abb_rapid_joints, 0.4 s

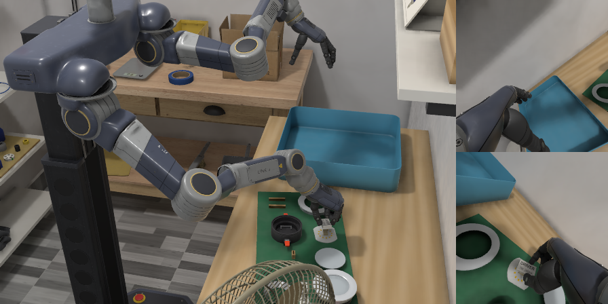R joints 9 61 -85 60 34 -52 49, 612 18 877, 0 0 -100, 97 25 0, 9, tips 15 30 124, 15 65 125, 6 44 66, -10 42 59, -22 40 54. L joints -12 93 71 91 -57 -100 -71, 513 400 1181, 0 0 -100, -100 0 0, 96, tips 15 12 123, 21 -106 124, 4 -106 125, -13 -107 122, -28 -104 102. Torso joints 661. Base. Camera 650 -1193 1839, -21 82 -52, 97 23 -2
T_ROB_R: MoveAbsJ [9.1,60.6,-85.3,59.7,34.3,-51.6,49.5], vmax, fine, tool0;
T_ROB_R: g_MoveTo 9.4;
T_ROB_R: Set_thumb [15.1,30.2,124.2];
T_ROB_R: Set_index [15.2,65.1,125.2];
T_ROB_R: Set_middle [6.5,44.0,66.3];
T_ROB_R: Set_ring [-9.7,41.9,59.1];
T_ROB_R: Set_little [-21.8,40.5,53.5];
T_ROB_L: MoveAbsJ [-11.7,93.5,70.8,91.3,-57.0,-99.8,-71.3], vmax, fine, tool0;
T_ROB_L: g_MoveTo 96.0;
T_ROB_L: Set_thumb [15.1,12.0,123.1];
T_ROB_L: Set_index [21.1,-105.7,124.2];
T_ROB_L: Set_middle [4.0,-106.2,125.3];
T_ROB_L: Set_ring [-12.5,-106.9,121.5];
T_ROB_L: Set_little [-28.1,-104.4,102.2];
Set_torso [660.8];
Set_base [0.0,0.0,0.0];

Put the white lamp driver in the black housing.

T_ROB_R: MoveAbsJ [16.4,58.9,-87.3,74.9,29.2,-60.3,55.5], vmax, fine, tool0;
T_ROB_R: g_MoveTo 0.0;
T_ROB_R: Set_thumb [15.9,35.7,122.6];
T_ROB_R: Set_index [16.2,60.0,123.9];
T_ROB_R: Set_middle [6.5,44.5,64.8];
T_ROB_R: Set_ring [-9.7,42.4,57.6];
T_ROB_R: Set_little [-21.8,41.5,52.0];
T_ROB_L: MoveAbsJ [-11.7,93.5,70.7,91.4,-57.0,-99.9,-71.3], vmax, fine, tool0;
Set_base [0.1,0.0,0.0];
